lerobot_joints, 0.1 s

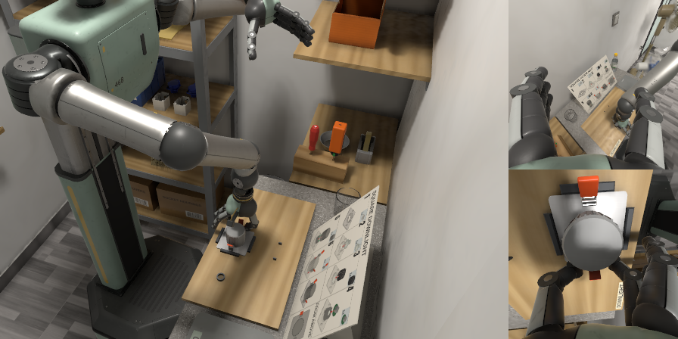R joints 83 3 -128 84 -52 1 -13, 447 -9 37, -7 1 -100, -99 -10 7, 9, tips 0 -14 143, 23 78 145, 0 12 146, -23 88 141. L joints 67 56 -17 142 -81 -6 -155, 493 131 600, 69 -60 -41, -70 -69 -16, 126, tips 0 76 145, 23 -74 147, 0 -74 147, -23 -74 147. Torso joints 869. Camera 799 -782 1085, -27 68 -69, 92 39 2
{"right_j1.pos": 83.3, "right_j2.pos": 2.6, "right_j3.pos": -127.8, "right_j4.pos": 84.0, "right_j5.pos": -51.5, "right_j6.pos": 0.8, "right_j7.pos": -12.9, "right_grip.pos": 7, "right_thumb_x.pos": 0.0, "right_thumb_y.pos": -14.2, "right_thumb_z.pos": 143.1, "right_index_x.pos": 23.0, "right_index_y.pos": 77.8, "right_index_z.pos": 144.9, "right_middle_x.pos": 0.0, "right_middle_y.pos": 12.4, "right_middle_z.pos": 146.0, "right_ring_x.pos": -23.0, "right_ring_y.pos": 87.8, "right_ring_z.pos": 140.9, "left_j1.pos": 67.2, "left_j2.pos": 56.4, "left_j3.pos": -17.1, "left_j4.pos": 141.7, "left_j5.pos": -80.5, "left_j6.pos": -6.1, "left_j7.pos": -154.7, "left_grip.pos": 100, "left_thumb_x.pos": 0.0, "left_thumb_y.pos": 75.8, "left_thumb_z.pos": 144.9, "left_index_x.pos": 23.0, "left_index_y.pos": -74.1, "left_index_z.pos": 146.5, "left_middle_x.pos": 0.0, "left_middle_y.pos": -74.1, "left_middle_z.pos": 146.5, "left_ring_x.pos": -23.0, "left_ring_y.pos": -74.1, "left_ring_z.pos": 146.5, "t1.pos": 869.0}

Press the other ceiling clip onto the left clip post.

{"right_j1.pos": 84.0, "right_j2.pos": 2.9, "right_j3.pos": -127.4, "right_j4.pos": 85.2, "right_j5.pos": -52.1, "right_j6.pos": 0.7, "right_j7.pos": -12.3, "right_grip.pos": 0, "right_thumb_x.pos": 0.0, "right_thumb_y.pos": 7.2, "right_thumb_z.pos": 132.1, "right_index_x.pos": 23.0, "right_index_y.pos": 78.0, "right_index_z.pos": 144.8, "right_middle_x.pos": 0.0, "right_middle_y.pos": -23.1, "right_middle_z.pos": 124.9, "right_ring_x.pos": -23.0, "right_ring_y.pos": 88.9, "right_ring_z.pos": 140.4, "left_j1.pos": 67.5, "left_j2.pos": 56.4, "left_j3.pos": -17.1, "left_j4.pos": 141.8, "left_j5.pos": -80.7, "left_j6.pos": -6.0, "left_j7.pos": -154.4, "left_grip.pos": 100, "left_thumb_x.pos": 0.0, "left_thumb_y.pos": 75.8, "left_thumb_z.pos": 144.9, "left_index_x.pos": 23.0, "left_index_y.pos": -74.1, "left_index_z.pos": 146.5, "left_middle_x.pos": 0.0, "left_middle_y.pos": -74.1, "left_middle_z.pos": 146.5, "left_ring_x.pos": -23.0, "left_ring_y.pos": -74.1, "left_ring_z.pos": 146.5, "t1.pos": 868.8}
